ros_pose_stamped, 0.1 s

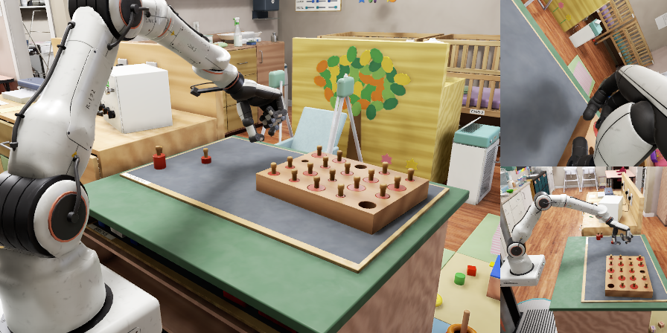R 795 145 115, 10 -35 -93, 99 7 8, 17, tips 24 40 154, 25 94 157, 9 62 105, -14 57 94, -30 55 84. Base. Camera -171 -627 494, 70 62 -35, 65 -76 -3
pose: {position: {x: 0.7947, y: 0.1451, z: 0.1151}, orientation: {x: 0.676, y: 0.714, z: -0.096, w: 0.158}}
gripper: {position: 0.0170}
thumb: {thumb_x: 0.0242, thumb_y: 0.0395, thumb_z: 0.1544}
index: {index_x: 0.0246, index_y: 0.0937, index_z: 0.1569}
middle: {middle_x: 0.0087, middle_y: 0.0619, middle_z: 0.1054}
ring: {ring_x: -0.0140, ring_y: 0.0572, ring_z: 0.0942}
little: {little_x: -0.0302, little_y: 0.0554, little_z: 0.0844}
base: {forward: 0.0000, left: 0.0000, turn_left: 0.000}

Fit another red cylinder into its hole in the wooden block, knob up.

pose: {position: {x: 0.7830, y: 0.1979, z: 0.1148}, orientation: {x: 0.638, y: 0.748, z: -0.084, w: 0.160}}
gripper: {position: 0.0174}
thumb: {thumb_x: 0.0242, thumb_y: 0.0396, thumb_z: 0.1544}
index: {index_x: 0.0248, index_y: 0.0939, index_z: 0.1568}
middle: {middle_x: 0.0086, middle_y: 0.0621, middle_z: 0.1051}
ring: {ring_x: -0.0141, ring_y: 0.0573, ring_z: 0.0941}
little: {little_x: -0.0306, little_y: 0.0557, little_z: 0.0842}
base: {forward: -0.0001, left: 0.0002, turn_left: 0.000}
